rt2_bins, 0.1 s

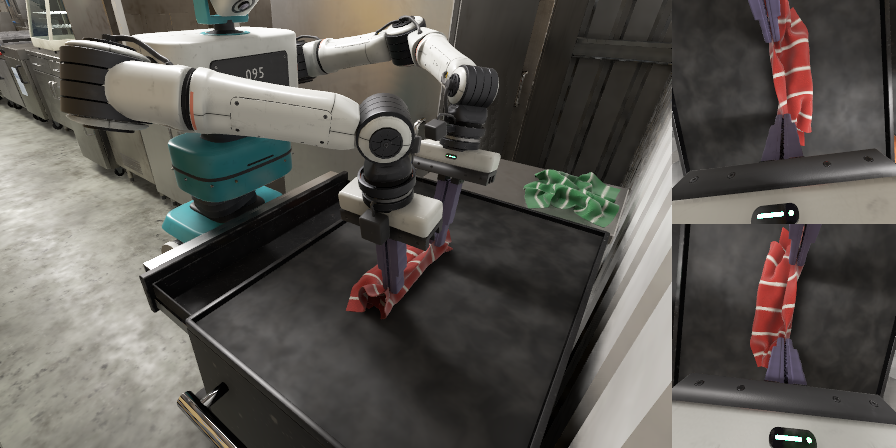R 580 -136 1004, 2 21 -98, 100 0 2, 2. L 581 18 1005, 2 -21 -98, -100 0 -2, 2. Base. Camera 780 -538 1382, -52 67 -53, 79 61 0

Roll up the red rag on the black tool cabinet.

0 133 128 125 129 125 128 221 133 128 124 128 124 128 238 128 128 128
